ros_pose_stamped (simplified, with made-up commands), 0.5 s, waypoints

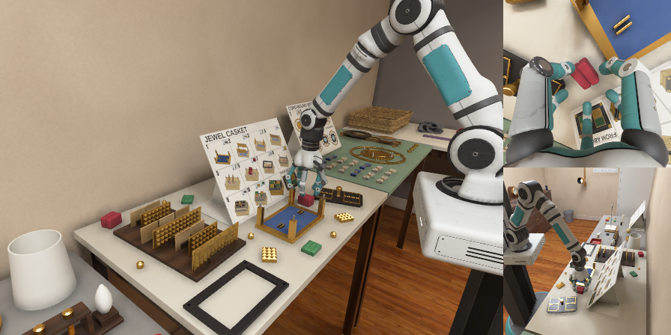R 491 -207 60, 0 0 -100, 96 -28 0, 70, tips 0 -43 147, 40 -13 147, 25 35 147, -25 35 147, -41 -13 147. Base. Camera 290 831 518, 35 -87 -35, -92 -38 5
pose: {position: {x: 0.4907, y: -0.2068, z: 0.0604}, orientation: {x: -0.799, y: -0.601, z: 0.000, w: 0.001}}
gripper: {position: 0.0699}
thumb: {thumb_x: 0.0000, thumb_y: -0.0433, thumb_z: 0.1468}
index: {index_x: 0.0403, index_y: -0.0128, index_z: 0.1465}
middle: {middle_x: 0.0249, middle_y: 0.0348, middle_z: 0.1466}
ring: {ring_x: -0.0249, ring_y: 0.0348, ring_z: 0.1466}
little: {little_x: -0.0410, little_y: -0.0134, little_z: 0.1466}
base: {forward: 0.0000, left: 0.0000, turn_left: 0.000}

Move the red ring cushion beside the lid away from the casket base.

pose: {position: {x: 0.4823, y: -0.2089, z: 0.0171}, orientation: {x: -0.799, y: -0.601, z: 0.000, w: -0.002}}
index: {index_x: 0.0411, index_y: -0.0132, index_z: 0.1459}
middle: {middle_x: 0.0250, middle_y: 0.0350, middle_z: 0.1459}
ring: {ring_x: -0.0251, ring_y: 0.0349, ring_z: 0.1459}
little: {little_x: -0.0408, little_y: -0.0131, little_z: 0.1459}
base: {forward: 0.0002, left: -0.0001, turn_left: 0.000}
